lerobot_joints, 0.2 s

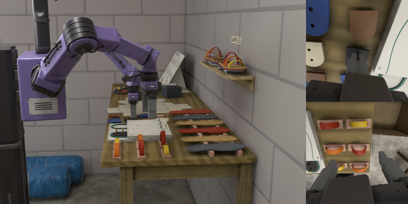R joints 154 50 30 118 -34 -85 67, 435 -257 172, 0 0 -100, 0 -100 0, 94. L joints 130 38 32 113 -51 -62 58, 462 215 38, 0 0 -100, -17 -99 0, 4. Torso joints 689. Base. Camera 120 -1629 520, 23 95 -21, 97 -24 0
{"right_j1.pos": 153.9, "right_j2.pos": 49.6, "right_j3.pos": 29.5, "right_j4.pos": 118.3, "right_j5.pos": -34.2, "right_j6.pos": -84.7, "right_j7.pos": 67.1, "right_grip.pos": 100, "left_j1.pos": 130.4, "left_j2.pos": 37.5, "left_j3.pos": 31.7, "left_j4.pos": 112.6, "left_j5.pos": -50.8, "left_j6.pos": -61.8, "left_j7.pos": 58.1, "left_grip.pos": 4, "t1.pos": 688.9, "forward.pos": 0.0, "left.pos": 0.0, "turn_left.pos": 0.0}

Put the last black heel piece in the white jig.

{"right_j1.pos": 154.1, "right_j2.pos": 49.7, "right_j3.pos": 29.5, "right_j4.pos": 118.3, "right_j5.pos": -34.0, "right_j6.pos": -84.9, "right_j7.pos": 67.1, "right_grip.pos": 100, "left_j1.pos": 134.2, "left_j2.pos": 37.3, "left_j3.pos": 33.1, "left_j4.pos": 115.3, "left_j5.pos": -47.7, "left_j6.pos": -64.6, "left_j7.pos": 60.5, "left_grip.pos": 0, "t1.pos": 687.9, "forward.pos": 0.0, "left.pos": 0.0, "turn_left.pos": 0.0}
